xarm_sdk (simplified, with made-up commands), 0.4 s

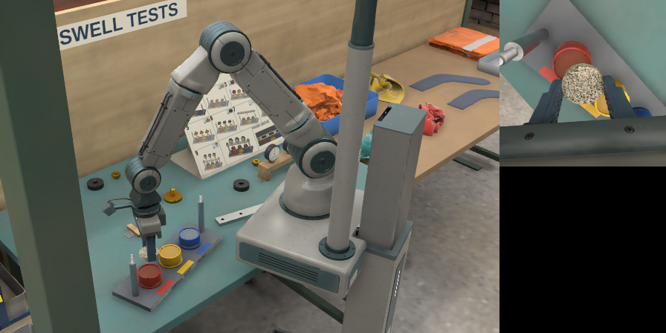R 352 331 944, 0 -1 -100, 75 -66 1, 47. Base. Camera -439 1326 1967, 39 -76 -53, -88 -47 2
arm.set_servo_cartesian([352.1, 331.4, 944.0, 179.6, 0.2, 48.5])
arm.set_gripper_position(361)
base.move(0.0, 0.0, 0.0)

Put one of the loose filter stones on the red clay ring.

arm.set_servo_cartesian([344.1, 345.5, 930.8, 179.8, 0.0, 48.5])
arm.set_gripper_position(289)
